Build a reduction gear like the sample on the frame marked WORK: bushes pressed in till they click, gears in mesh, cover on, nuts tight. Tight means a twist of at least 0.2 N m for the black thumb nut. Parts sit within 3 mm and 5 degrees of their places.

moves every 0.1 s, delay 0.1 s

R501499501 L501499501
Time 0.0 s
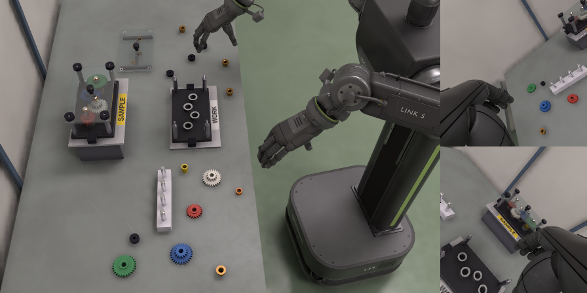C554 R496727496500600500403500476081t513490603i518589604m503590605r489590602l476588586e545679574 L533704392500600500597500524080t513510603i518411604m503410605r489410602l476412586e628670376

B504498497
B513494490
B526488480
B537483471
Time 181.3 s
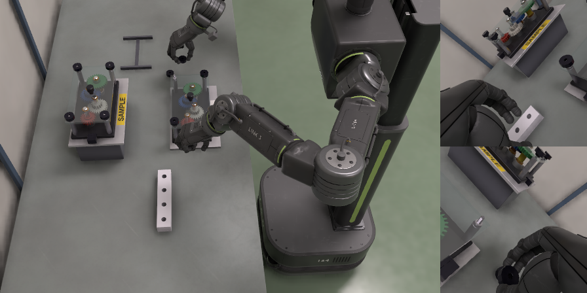C554 R468773532500600500402500478020t513521604i520553605m505554604r492534550l482534545e521709605 L483759434500600500599500489032t513483605i520439605m505439605r491466555l482467550e558703377

R489468453500498500500r500501498l500500498
R491477460500498501500i498493497
R494488471500498501500l500501499
R497496483
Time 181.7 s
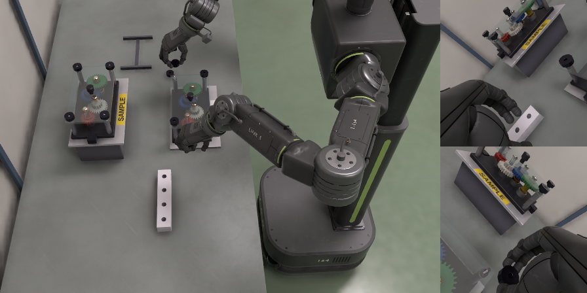C554 R464764517500600500403500476019t513522604i520553605m505555605r492534548l482534543e513704594 L483759434500600500599500489032t513483605i520439605m505439605r491466555l482467550e558703377

Rt501511497i499493498r500501499
Rt501512497
hold
Rr500501499
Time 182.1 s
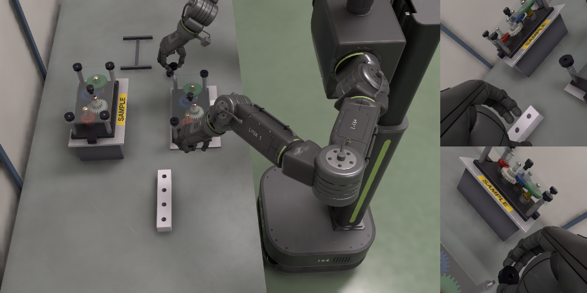C554 R463763514500600500403500475019t513522604i520552605m505555605r492535547l482535543e511703590 L483759434500600500599500489032t513483605i520439605m505439605r491466555l482467550e558703377

hold
hold
R501500501
R501500502
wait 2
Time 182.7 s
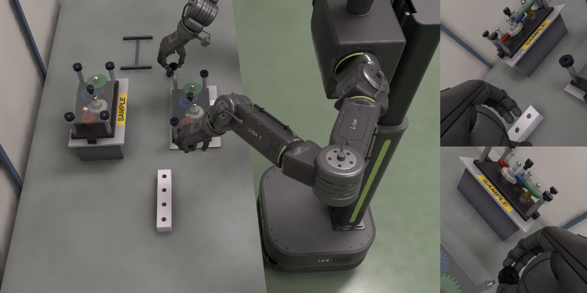C554 R463764514500600500403500475019t513522604i520552605m505555605r492536547l482535543e511704590 L483759434500600500599500489032t513483605i520439605m505439605r491466555l482467550e558703377

hold
R501507499500495500500
R502515498500490500500
R502517498500487500500
R501514499500490500500
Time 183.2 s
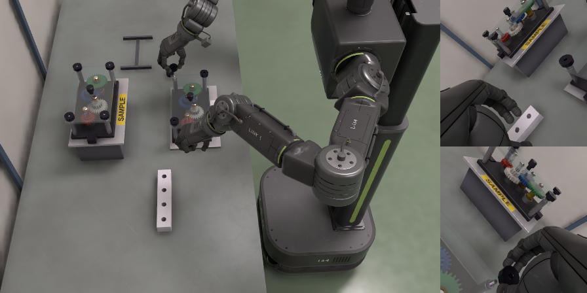C554 R463766514500600500405500469019t513522604i520552605m505555605r492536547l482535543e511706591 L483759434500600500599500489032t513483605i520439605m505439605r491466555l482467550e558703377

R500508500500498500500
R500504501500507500500e497499495
R500502501500514500500
R501501502500517500500
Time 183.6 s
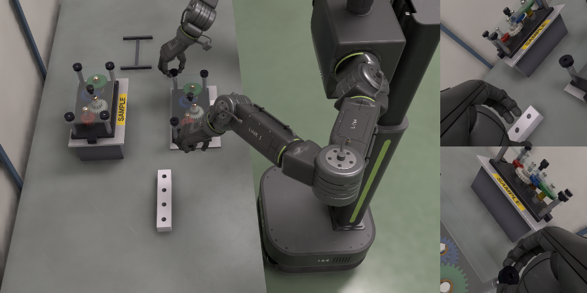C554 R463770513500600500405500468019t512522604i520552605m505555605r492536547l482535543e511706590 L483759434500600500599500489032t513483605i520439605m505439605r491466555l482467550e558703377

R502501501500517500500
R502501500500517500500
R502502500500517500500
R501504500500517500500
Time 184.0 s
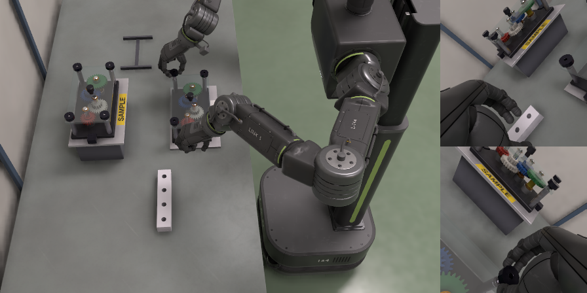C554 R463770514501600500401500484019t513522604i520552605m505555605r492536547l482535543e509707588 L483759434500600500599500489032t513483605i520439605m505439605r491466555l482467550e558703377

R501504501500515500500e494499487
R501504501500512501500e495496488
R501502501e497495492
hold
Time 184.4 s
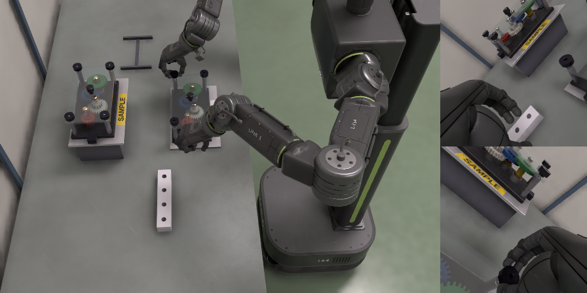C554 R463771513501600499400501502019t512522604i520552605m505555605r492536547l482535543e508707584 L483759434500600500599500489032t513483605i520439605m505439605r491466555l482467550e558703377

R501500501500501500500
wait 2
R501498501t501508498i499494498m500496499
R501497501t500503500i500498500m500499500e500493497
R501496501t500499500i500501500m500501500e500489495
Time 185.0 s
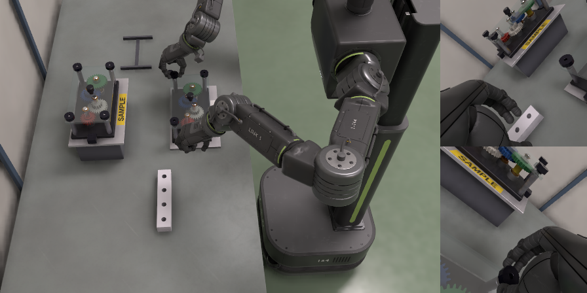C554 R463772513500600500400500505019t512522604i521553605m505555605r492536547l482535543e507706583 L483759434500600500599500489032t513483605i520439605m505439605r491466555l482467550e558703377

R501495501t500499500i500502500m500501500e500488494
R502492500t500499500i500502500m500502500e501489497
R501489502t500498500i500502500m500503500
R499488511500496500500t500495500i500507500m500506500r500499501l500500501
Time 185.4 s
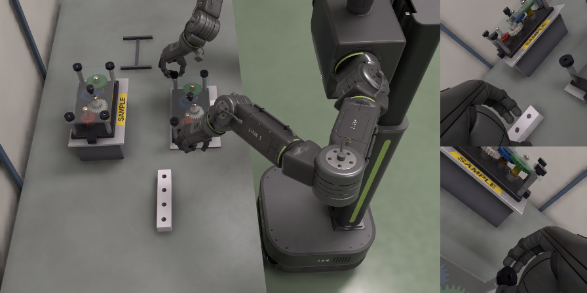C554 R463771513500600500400500505023t512520604i521555605m505556605r492536547l482535543e508702582 L483759434500600500599500489032t513483605i520439605m505439605r491466555l482467550e558703377

R495491522500493500500t500495500i499509500m500507500l500499503
R493498533500490500500m500505500r500498505
R491505539500489500500r500499504l501499504
R491511542500489500500l501499503
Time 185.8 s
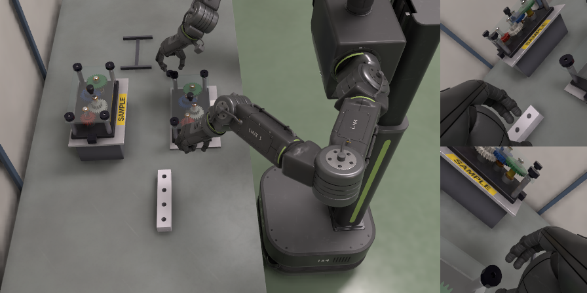C554 R461768520500600500400500497036t512515604i520563606m505564605r492534550l482534546e512702591 L483759434500600500599500489032t513483605i520439605m505439605r491466555l482467550e558703377

R491516541500489500500r500501503l501499503
R492522537500489500500r500501503
R493526532500489501500r500500502
R496528522500490501500r500500502l500500501
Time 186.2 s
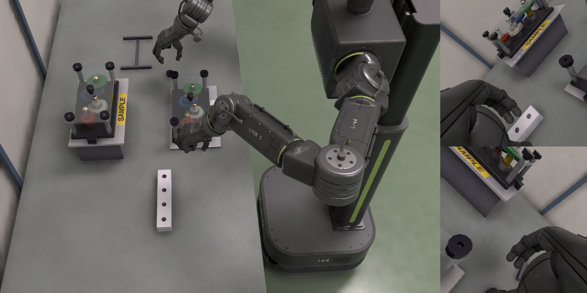C554 R458774533500600500401500484037t512515604i520564606m505564605r492535554l482533549e518706600 L483759434500600500599500489032t513483605i520439605m505439605r491466555l482467550e558703377

R498525513500492500500
R500517505500495500500r500499501
hold
hold
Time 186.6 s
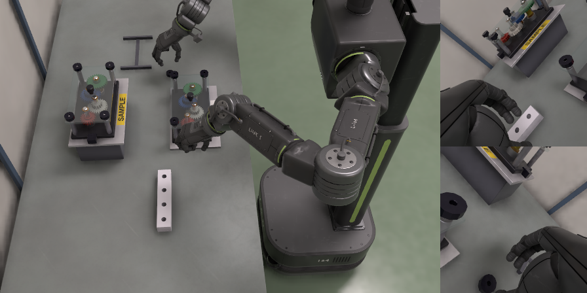C554 R456781537500600500403500476037t512515604i520564606m505564605r492534555l482533550e519710602 L483759435500600500599500489032t513483605i520439605m505439605r491466555l482467550e558703377

R501500500
hold
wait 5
R501509499
R501519498
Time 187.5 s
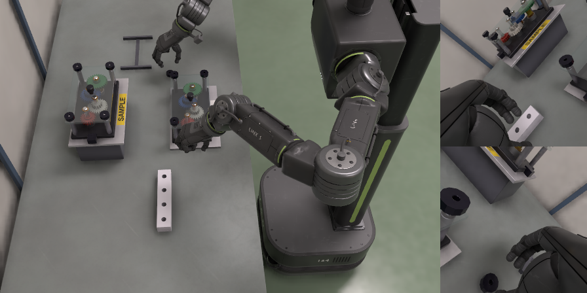C554 R457782537500600500403500476037t512515604i520564606m505564605r492534555l482533550e519710602 L483759434500600500599500489032t513483605i520439605m505439605r491466555l482467550e558703377

R501526498
R501526500
R501522500500500501500
R502516501
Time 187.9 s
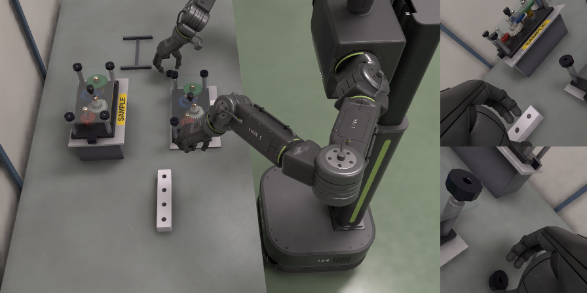C554 R457789537501600500403501476037t512515604i520564606m505564605r492534555l482533550e517714601 L483759434500600500599500489032t513483605i520439605m505439605r491466555l482467550e558703377

R502510500
hold
R501501500
hold
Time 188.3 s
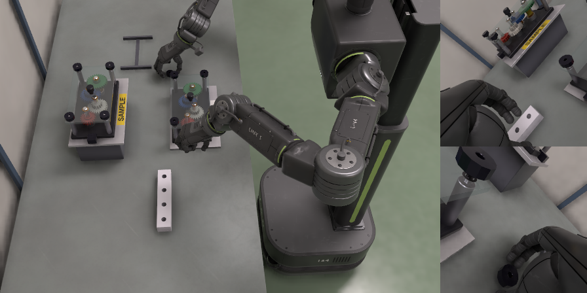C554 R457793537500600500403500475037t512515604i520564606m505564605r492534555l482533550e517717601 L483759434500600500599500489032t513483605i520439605m505439605r491466555l482467550e558703377

hold
R501499501500499500500t500505500i500494500m500495500
R501499501500498500500
R501499501500497500500t500505500i500494500m500495500
R501499501500496500500t500504500i500494500m500495500
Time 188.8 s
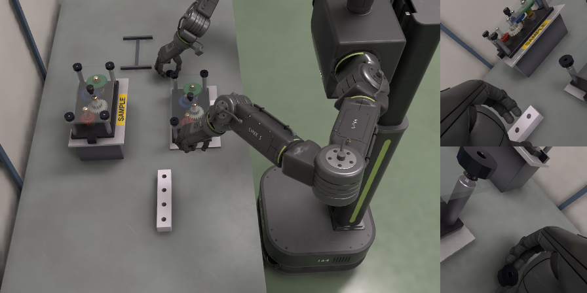C554 R457793537500600500404500474027t512519604i520558606m505559605r492534555l482533550e517717601 L483759434500600500599500489032t513483605i520439605m505439605r491466555l482467550e558703377

R501500501500496500500t500504500i500494500m500495500e500496500
R501500500500496500500t500504500i500494500m500495500e500496500
R501500500500497500500t501500500i500499500m500495500e500497500
R501499500500497500500t500503499i500497499m500499499e500498500
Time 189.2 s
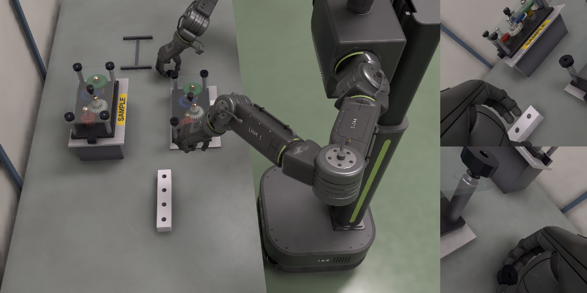C554 R457793537500600500405500469021t512521605i520554606m505555606r492534555l482533550e517716601 L483759434500600500599500489032t513483605i520439605m505439605r491466555l482467550e558703377

R501495500t501508498i499495498m500498498r500500499l500500499e501496501
R501489500t501511497m500498498r500500497l500500498e501493501
R501476500500499500500t501510498m500497499l501500498e504487504
R501464500500498500500i499495499l501500498e505480504
